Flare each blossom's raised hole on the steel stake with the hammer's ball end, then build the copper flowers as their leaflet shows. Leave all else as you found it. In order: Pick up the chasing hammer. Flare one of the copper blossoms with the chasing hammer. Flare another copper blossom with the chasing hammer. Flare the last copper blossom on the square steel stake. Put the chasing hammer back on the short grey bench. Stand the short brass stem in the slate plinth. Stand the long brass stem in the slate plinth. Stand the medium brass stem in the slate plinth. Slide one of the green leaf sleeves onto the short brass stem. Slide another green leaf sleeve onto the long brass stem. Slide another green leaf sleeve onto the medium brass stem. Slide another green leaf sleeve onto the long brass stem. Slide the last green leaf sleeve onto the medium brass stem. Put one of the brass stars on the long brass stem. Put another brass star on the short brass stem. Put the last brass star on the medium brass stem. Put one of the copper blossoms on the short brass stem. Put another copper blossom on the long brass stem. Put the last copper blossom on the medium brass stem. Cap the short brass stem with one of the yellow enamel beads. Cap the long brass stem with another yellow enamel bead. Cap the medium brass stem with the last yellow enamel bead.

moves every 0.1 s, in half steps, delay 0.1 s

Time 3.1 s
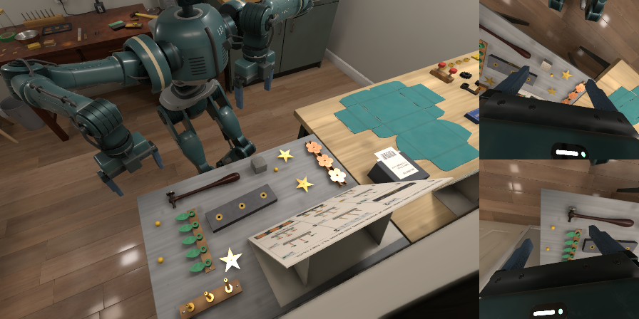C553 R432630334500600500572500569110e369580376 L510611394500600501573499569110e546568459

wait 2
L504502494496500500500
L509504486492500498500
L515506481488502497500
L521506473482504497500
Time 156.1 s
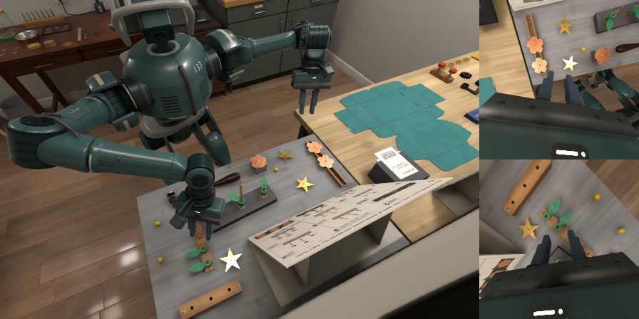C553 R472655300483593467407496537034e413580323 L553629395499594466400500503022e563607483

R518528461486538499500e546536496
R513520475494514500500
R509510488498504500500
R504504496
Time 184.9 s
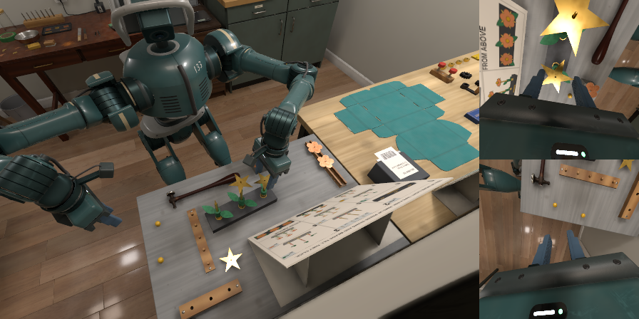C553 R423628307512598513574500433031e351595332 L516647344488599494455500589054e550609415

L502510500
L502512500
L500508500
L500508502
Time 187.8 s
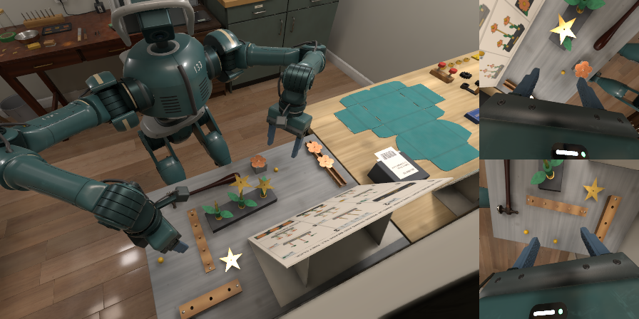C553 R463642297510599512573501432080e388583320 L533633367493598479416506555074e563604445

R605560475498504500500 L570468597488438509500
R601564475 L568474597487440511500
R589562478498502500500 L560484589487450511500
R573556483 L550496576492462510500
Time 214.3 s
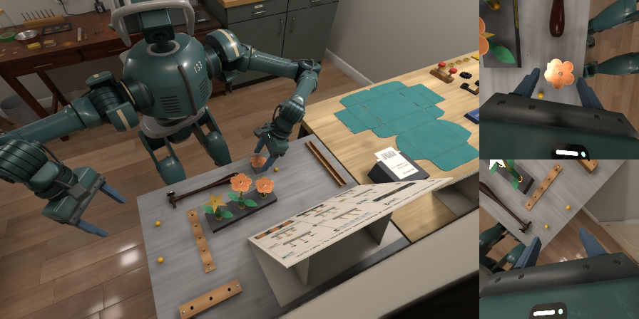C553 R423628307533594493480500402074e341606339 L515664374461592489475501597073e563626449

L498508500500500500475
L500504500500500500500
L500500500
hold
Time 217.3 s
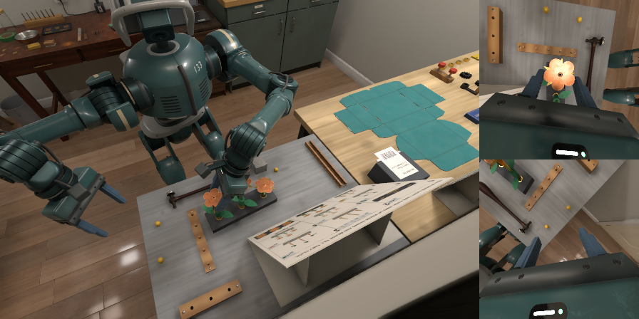C553 R423628307533594493480500402074e341606339 L482639324461591489473500596056e531608398

hold
hold
L502506500
L502512500
L502512500
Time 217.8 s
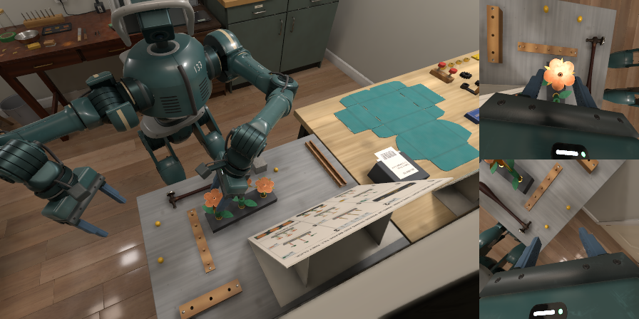C553 R423628307533594493480500402074e341606339 L482640324461591489473500596056e531609398

L502510500
L500508500
L500508500
L500508500
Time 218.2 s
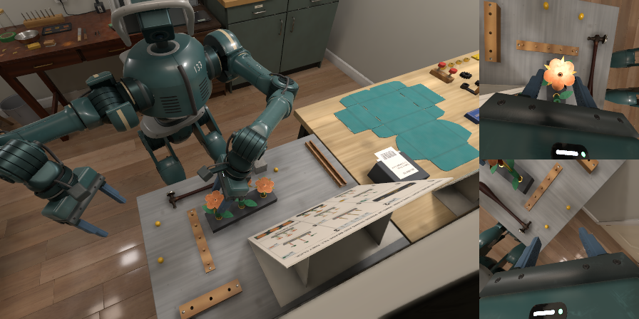C553 R423628307533594493480500402074e341606339 L482642324461591489473500596056e532610398

L500510500
L500512500
hold
hold
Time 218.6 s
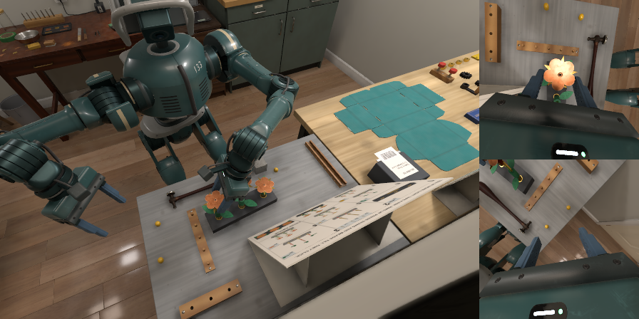C553 R423628307533594493480500402074e341606339 L482643324460591488473501596056e532610398

hold
L500504500
L498498500
L498496500
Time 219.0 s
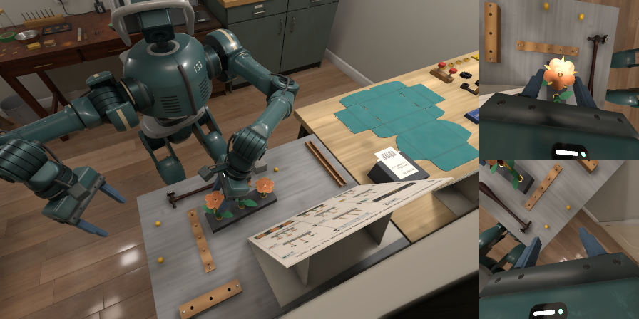C553 R423628307533594493480500402074e341606339 L482643324460591489473500596056e532610398

L498494500498500500500
hold
L500500500
L500506500
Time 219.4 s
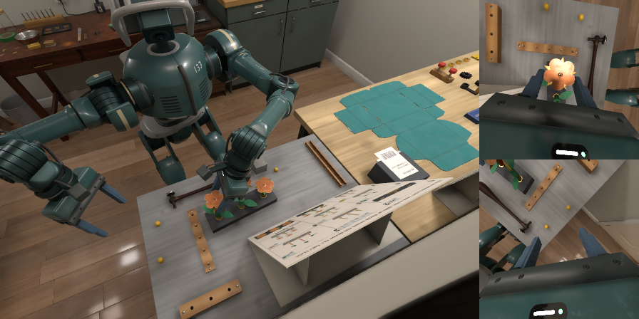C553 R423628307533594493480500402074e341606339 L482642324461591488473501596056e532610398

L500508500
L500508500
L500506500
L500504500
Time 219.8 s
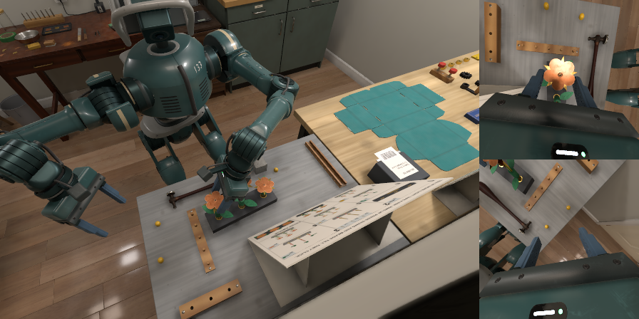C553 R423628307533594493480500402074e341606339 L482643324461591488473501596056e532611398

hold
hold
L500504500
L500508500500500500516
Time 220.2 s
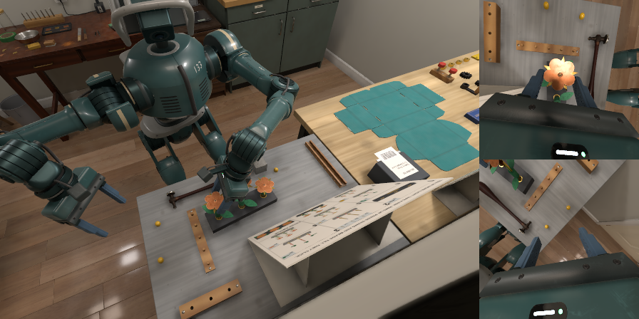C553 R423628307533594493480500402074e341606339 L482644324461591488473501596056e532611398

hold
hold
hold
L500498500
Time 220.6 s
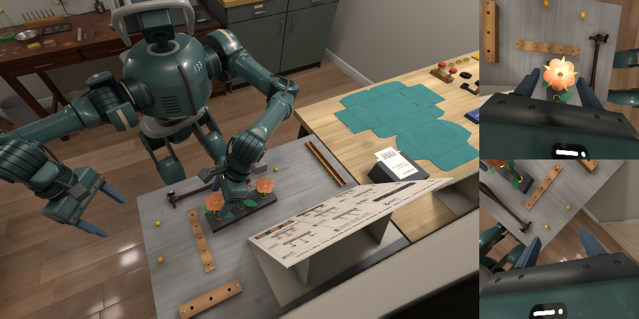C553 R423628307533594493480500402074e341606339 L482645324461591488473501596072e532611398

L502494500
L506484502
L512466505
L520448509500504500466
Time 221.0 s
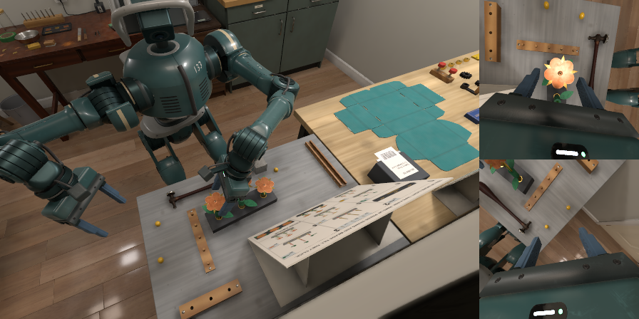C553 R423628307533594493480500402074e341606339 L483641325461591488473501596072e533609399

L535428524502522496500
L554418543502540494500
L575442564502554494500
L590480580504564494500e540474538
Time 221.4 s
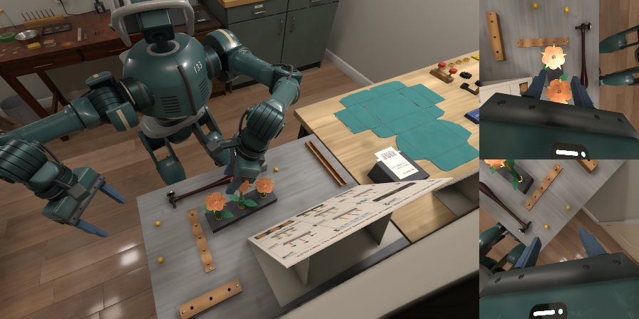C553 R423628307534594493480500402074e341606339 L493627331462592497494501600044e534602400

L596514585506568496500e548470550
L594538584506570500500e548472554
L588558580508568504500e540482548
L583570576510568506500e530488541
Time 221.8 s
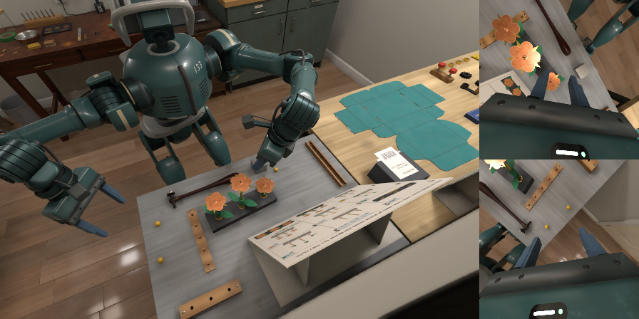C553 R423628307534594493480500402074e341606339 L513631350467592519544498590038e543597410

L575582572510568508500e523498529
L563590563509564512500e517510521
L548592548507552512500e512522507
L530586533506536510500
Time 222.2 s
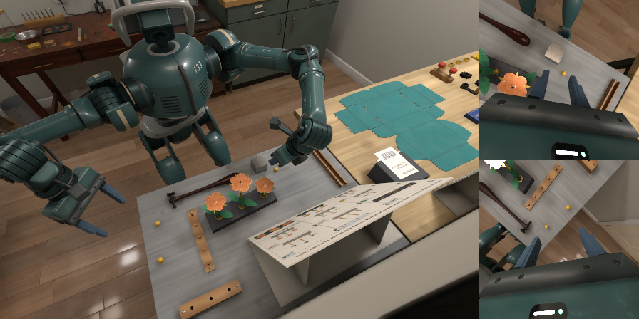C553 R423628307533594493480500402074e341606339 L529652365474587541583499555038e550598418

L515560519504520504500
L506534508
L500516502
L500508500500500500500
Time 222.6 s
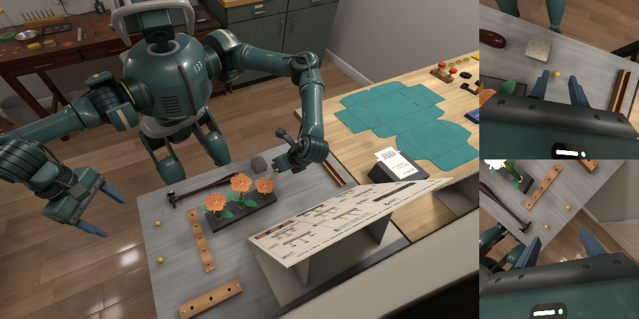C553 R423628307533594493480500402074e341606339 L531661368476586545588500548038e551602418

L500504498
L500502500
hold
L500500500
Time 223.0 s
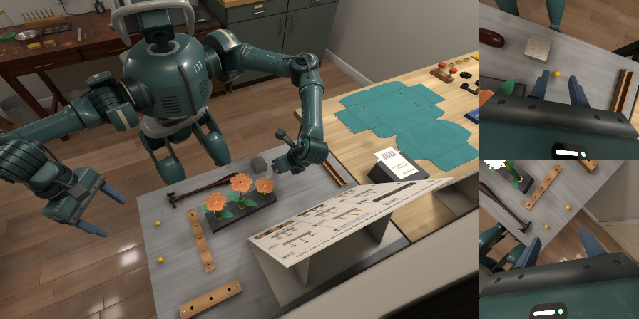C553 R423628307533594493480500402074e341606339 L531662368476586545588500548038e551603417

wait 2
L498510502500500500489
L496520504
L494534508
L494544510
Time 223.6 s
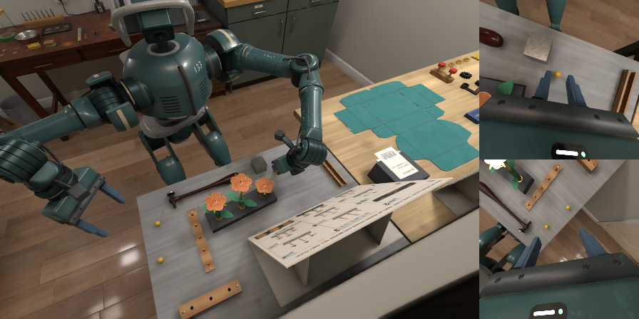C553 R423628307533594493480500402074e341606339 L531665369476586545588500548027e551605418

L496536508
L498522506
L498512504
L500508502500500500473
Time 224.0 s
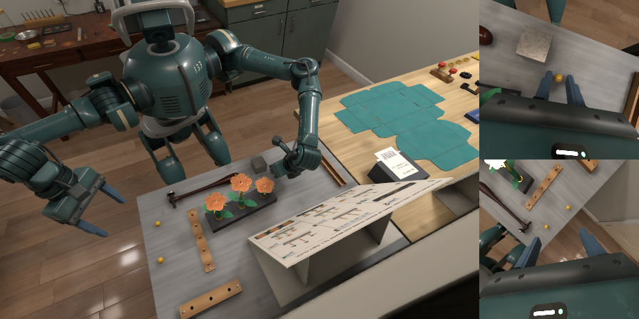C553 R423628307533594493480500402074e341606339 L530672370476586545588500548027e552608419

hold
hold
hold
L498500500
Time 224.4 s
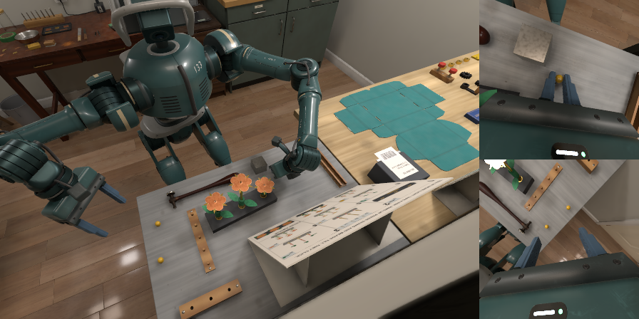C553 R423628307533594493480500402074e341606339 L530672371476586545588500548015e552608419

L498494500
L498484498
L496462492500494500500
L491440482498484498500
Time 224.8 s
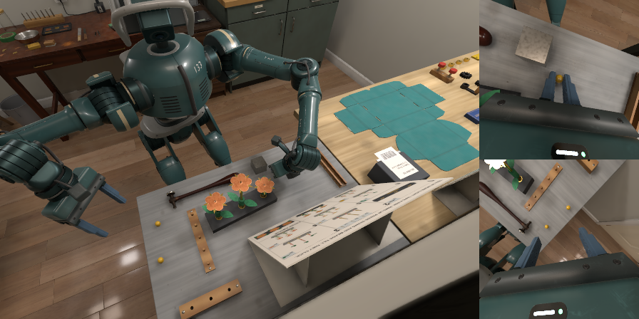C553 R423628307533594493480500402074e341606339 L529670370475586545588500548015e552606419

L480422459496460498500e490460492
L467412434496438498500
L460414418498428500500
L456424412500430504500
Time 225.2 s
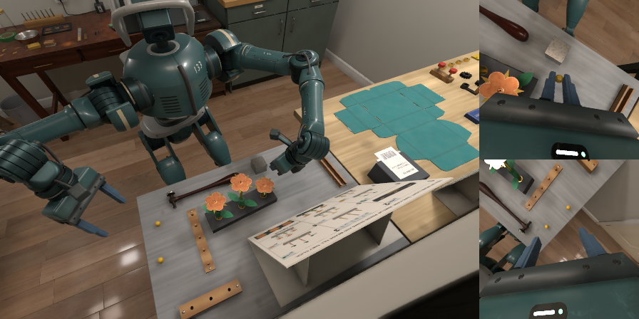C553 R423628307533594493480500402074e341606339 L525655362466587535571499571015e550600417

L460450416502444506500
L465478428502458504500
L480504459500478502500
L495516488
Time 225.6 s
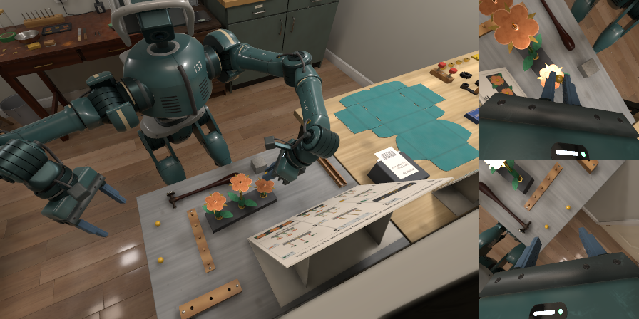C553 R423628307533594493480500402074e341606339 L516643344452586518534499594015e542597409

L500516498
L500510500500500500500
hold
L502502502
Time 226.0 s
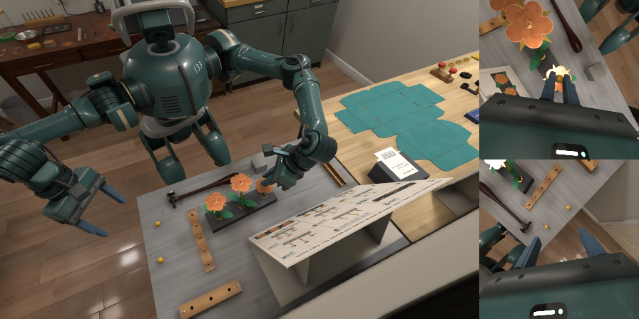C553 R423628307533594493480500402074e341606339 L516646342451586516532500595015e542599408

hold
hold
hold
L500506502
L500512502
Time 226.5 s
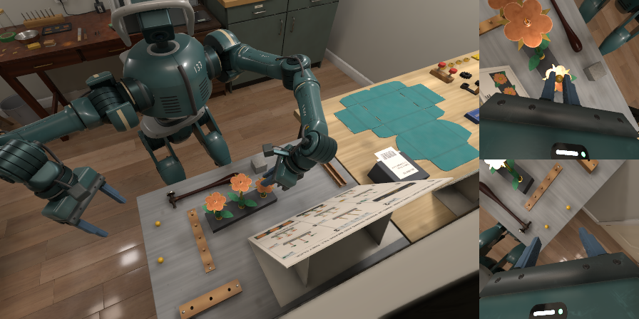C553 R423628307533594493480500402074e341606339 L516646342451586516532500595015e542599408

L500512502
L500508500
L502508500
L500510500
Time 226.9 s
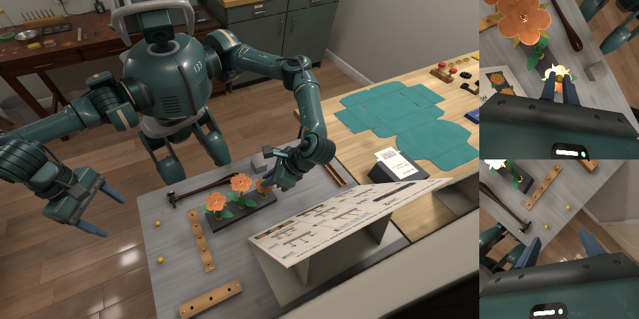C553 R423628307533594493480500402074e341606339 L516649342451586516532500595015e543600409

L500510500
L500510500
hold
hold
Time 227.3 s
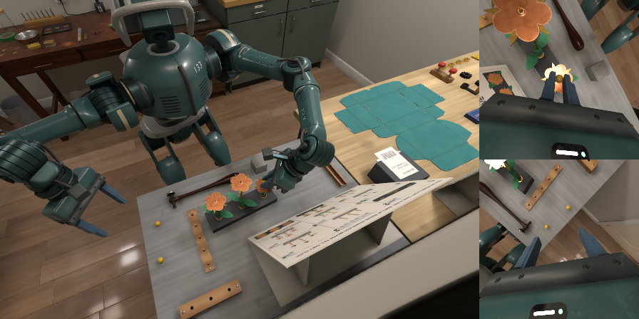C553 R423628307533594493480500402074e341606339 L516650342451586516532500595015e543601409

hold
L500502500500500500512
hold
hold
hold
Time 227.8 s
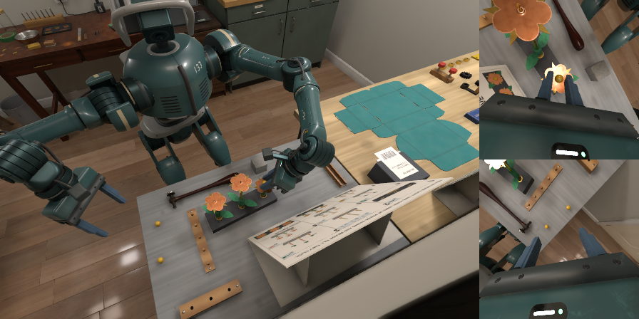C553 R423628307533594493480500402074e341606339 L516651342451586516532500595027e543601409

L500498500
L500494500
L500488500
L500480500498500494500e498478504
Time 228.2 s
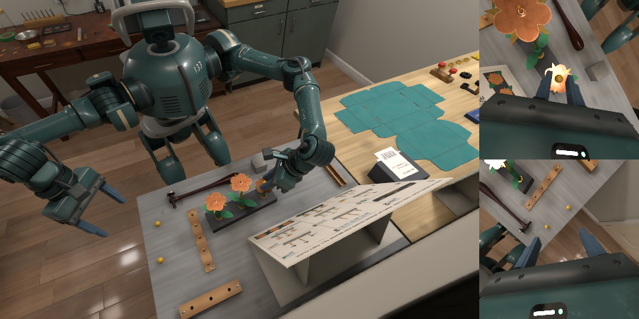C553 R423628307533594493480500402074e341606339 L516650342451586516532500595027e543601409

L502476500497500488473e498466508
L502484500491500472500
L502496500486498457500
L502500500484498455500
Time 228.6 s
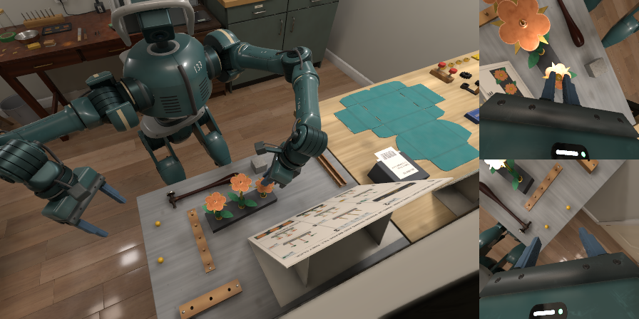C553 R423628307533594493480500402074e341606339 L516646342470595510531500595006e543591411

L504502498486500459500
L502504498489500469500
L500504500493500480500
L502508500
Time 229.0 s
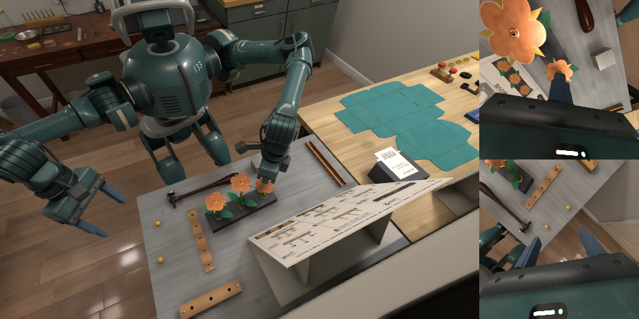C553 R423628307533594493480500402074e341606339 L517647342494600502531500595000e541584413

L500510500500500498500
L500512498
L500514500
L500520500
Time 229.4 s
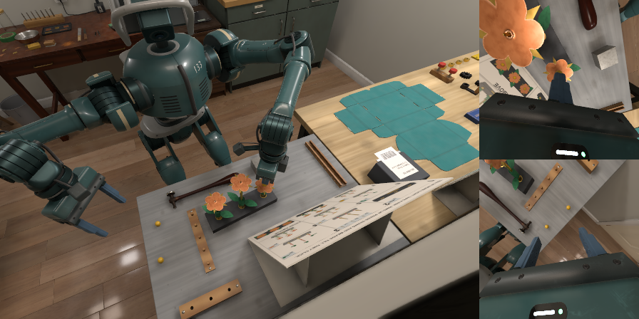C553 R423628307533594493480500402074e341606339 L517648342495600501531500595000e541585413

L500524500
hold
hold
hold
R506498500500496502464 L500516500
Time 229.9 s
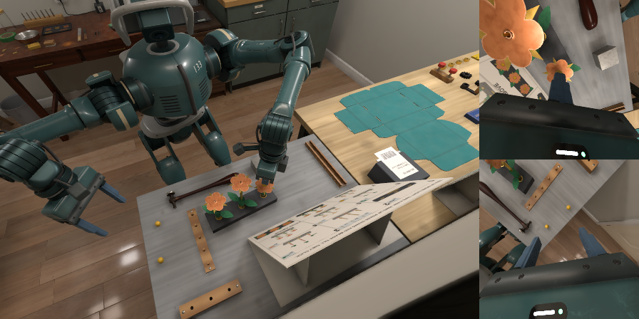C553 R423628307534594493480500402074e341606339 L517648342495600501531501595000e542585413

R512496503500488502500 L500506500
R516512507502470506500 L502484504
R516532511502452510500 L507460512500496500540
R517542515504434510500 L528440541500484502540
